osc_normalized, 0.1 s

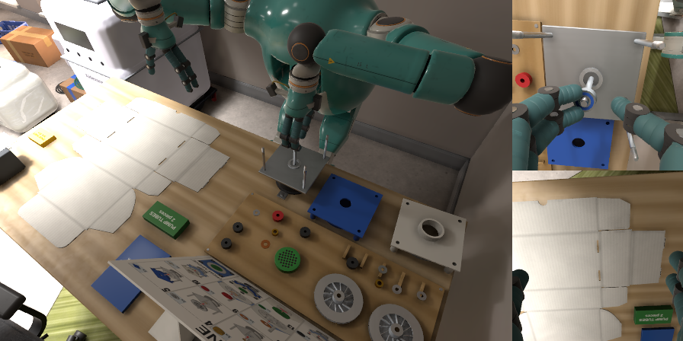R 438 -220 957, 0 0 -100, 0 100 0, 126, tips 0 -75 146, 12 74 147, -12 74 147. L 409 147 882, 4 -1 -100, -100 -1 -4, 25, tips 0 21 145, 12 -22 145, -12 -20 146. Base. Camera 891 386 1406, -51 -40 -77, -55 83 -7

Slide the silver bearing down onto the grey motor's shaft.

[0.000, 0.000, 0.000, 0.000, 0.000, 0.000, -1.00, 0.000, 0.000, 0.000, 0.000, 0.000, 0.000, 0.000, 0.000, 0.000, -0.001, -0.004, -0.021, 0.000, 0.000, 0.000, 0.81, 0.000, 0.000, 0.000, 0.000, 0.007, 0.001, 0.000, 0.000, 0.000, 0.000, 0.000, 0.000]
